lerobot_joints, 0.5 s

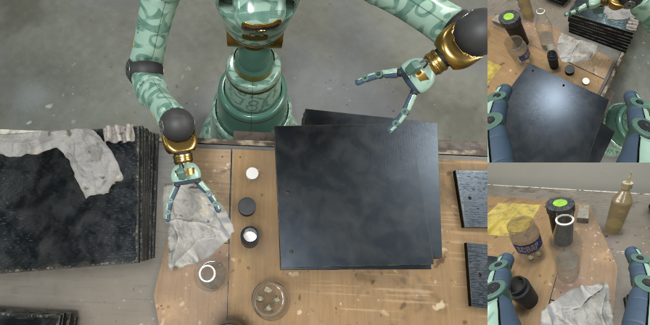R joints 25 22 -23 115 8 -58 111, 500 -104 242, 92 21 -34, 23 -97 3, 83, tips 0 -50 96, 0 49 97. L joints 35 63 9 124 -72 89 -105, 330 209 398, 38 -67 -63, -88 -47 -3, 83, tips 0 50 96, 0 -49 97. Torso joints 449. Camera 625 4 978, -30 -2 -95, -5 100 0
{"right_j1.pos": 25.2, "right_j2.pos": 21.7, "right_j3.pos": -23.1, "right_j4.pos": 115.2, "right_j5.pos": 8.3, "right_j6.pos": -58.3, "right_j7.pos": 110.8, "right_grip.pos": 100, "right_thumb_x.pos": 0.0, "right_thumb_y.pos": -49.5, "right_thumb_z.pos": 96.4, "right_index_x.pos": 0.0, "right_index_y.pos": 49.0, "right_index_z.pos": 96.9, "left_j1.pos": 35.0, "left_j2.pos": 63.1, "left_j3.pos": 8.9, "left_j4.pos": 123.5, "left_j5.pos": -71.9, "left_j6.pos": 89.3, "left_j7.pos": -105.3, "left_grip.pos": 100, "left_thumb_x.pos": 0.0, "left_thumb_y.pos": 49.7, "left_thumb_z.pos": 96.4, "left_index_x.pos": 0.0, "left_index_y.pos": -49.4, "left_index_z.pos": 96.7, "t1.pos": 449.0}

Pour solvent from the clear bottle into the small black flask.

{"right_j1.pos": 25.8, "right_j2.pos": 14.3, "right_j3.pos": -24.0, "right_j4.pos": 107.9, "right_j5.pos": -1.0, "right_j6.pos": -54.3, "right_j7.pos": 113.7, "right_grip.pos": 100, "right_thumb_x.pos": 0.0, "right_thumb_y.pos": -49.5, "right_thumb_z.pos": 96.5, "right_index_x.pos": 0.0, "right_index_y.pos": 49.0, "right_index_z.pos": 96.9, "left_j1.pos": 35.0, "left_j2.pos": 63.0, "left_j3.pos": 8.9, "left_j4.pos": 123.6, "left_j5.pos": -71.9, "left_j6.pos": 89.3, "left_j7.pos": -105.3, "left_grip.pos": 100, "left_thumb_x.pos": 0.0, "left_thumb_y.pos": 49.7, "left_thumb_z.pos": 96.4, "left_index_x.pos": 0.0, "left_index_y.pos": -49.4, "left_index_z.pos": 96.7, "t1.pos": 449.0}
